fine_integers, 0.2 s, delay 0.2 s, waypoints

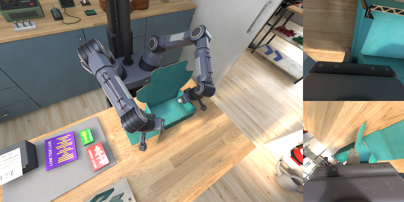R 612 -129 107, 3 57 -82, -55 -68 -49, 0. L 496 122 25, -41 -1 -91, 3 -100 0, 14. Base. Camera 795 -349 714, -45 36 -82, 50 86 10
61229,-12911,10701,-24342,7417,1918,0,49560,12194,2486,30694,433,-6551,1424,0,0,0

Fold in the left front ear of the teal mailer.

66572,-11843,9740,-26636,3517,-220,0,49373,12161,1911,30575,560,-7041,1355,18,-50,3
